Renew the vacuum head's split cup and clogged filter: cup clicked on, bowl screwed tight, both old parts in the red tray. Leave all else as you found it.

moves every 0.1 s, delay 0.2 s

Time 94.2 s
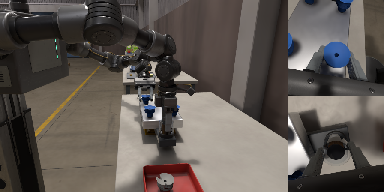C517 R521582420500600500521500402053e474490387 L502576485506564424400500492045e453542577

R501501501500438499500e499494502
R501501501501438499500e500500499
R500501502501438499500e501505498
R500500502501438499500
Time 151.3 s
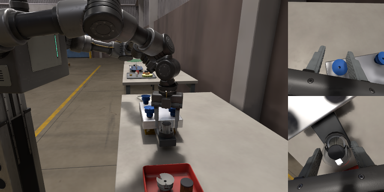C517 R522581420500600500597500476056e474486388 L533551496573566480473500404046e470521566

R500500500500559500490
R500500500500559500490
R500500500500559500500
R500500500500559501500e501506499
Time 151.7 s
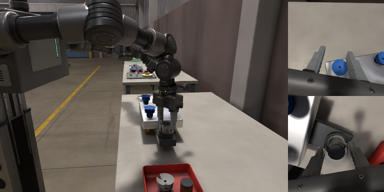C517 R522581420500600500557500418053e474490386 L533551496573566480473500404046e470521566

R499500500500560501500e501501499
R499500500500559501500e500497501
R499500500500559501500
R499500500500559501500e501501499
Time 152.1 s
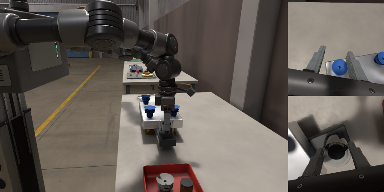C517 R522581420501600500482500402053e474493386 L533551496573566480473500404046e470521566

R499500500501560501500e500498499
R500500501501559501500e500497501
R500500501500559501500
R500500501500559500500e500501501
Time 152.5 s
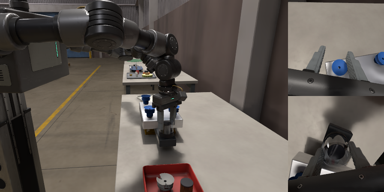C517 R522581420500600499418500443053e474493386 L533551496573566480473500404046e470521566

R500500501501560500500e499499501
R500500501501559500500e499498501
R500500501501559500500e499501500
R500500501501559501500e500501500
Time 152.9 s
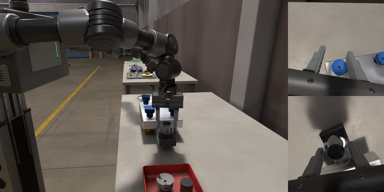C517 R522582419500600499402500518053e474493386 L533551496573566480473500404046e470521566

R500500501501560500500e499502500
R500500501501560500500e500500498
R500500501501560500500e499501500
R501500501501560500500
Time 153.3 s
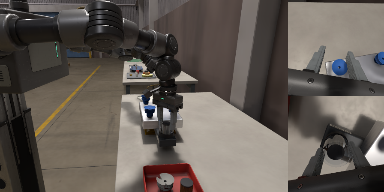C517 R522582420500600499443501582053e474493386 L533551496573566480473500404046e470521566

R501500500501556500500e500506498
R501500500501538500500
R501500500501517500500
hold
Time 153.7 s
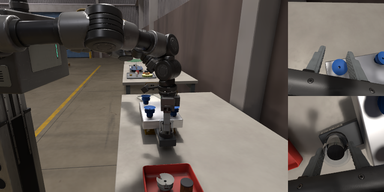C517 R521582420500600499515501599053e474495386 L533551496573566480473500404046e470522566

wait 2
R501500500501498500515
R501500500501493500510
R501500500501475500500
R500500500501455500500
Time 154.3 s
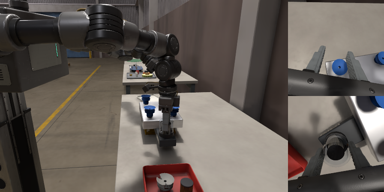C517 R521582420500600499522501598053e474495386 L533551496573566480473500404046e470521566

R499500500500443500500
R499499500500439500500
R499500500500439500500e499486504
R500500500500439500500
